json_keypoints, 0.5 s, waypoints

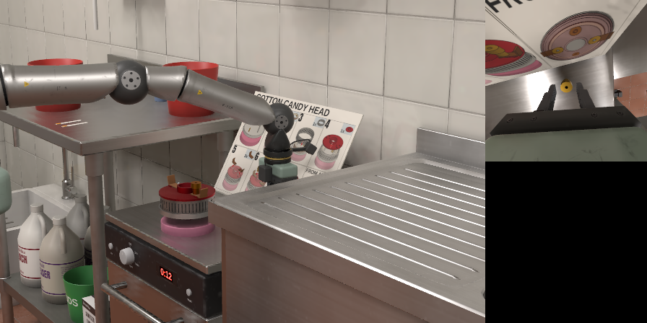R 715 -274 41, 0 0 -100, -17 -99 0, 40. Base. Camera -477 -1713 661, 58 77 -26, 80 -60 -1
{"arm": {"points": [715.1, -274.0, 160.8, 720.2, -244.8, 40.7, 710.1, -303.7, 40.9]}, "base": [0.0, 0.0, 0.000]}

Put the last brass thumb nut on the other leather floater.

{"arm": {"points": [714.9, -273.9, 147.8, 720.2, -244.8, 27.7, 710.0, -303.7, 27.9]}, "base": [0.0, 0.4, 0.000]}
